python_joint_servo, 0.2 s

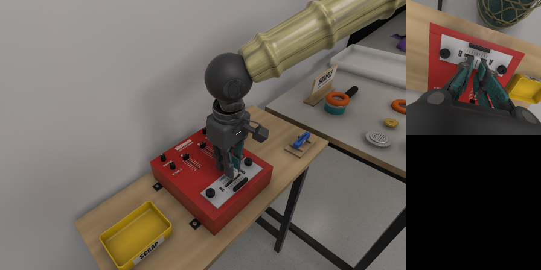R joints 149 32 47 127 -50 -64 55, 531 -84 116, 0 0 -100, -18 98 0, 12. Torso joints 413. Camera 208 162 564, 66 -37 -65, -54 -84 -6
arm.servo_j([2.607, 0.555, 0.824, 2.208, -0.866, -1.112, 0.964])
arm.gripper.move(0.012)
torso.move(0.413)

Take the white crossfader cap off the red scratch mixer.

arm.servo_j([2.589, 0.548, 0.836, 2.162, -0.860, -1.138, 0.942])
arm.gripper.move(0.006)
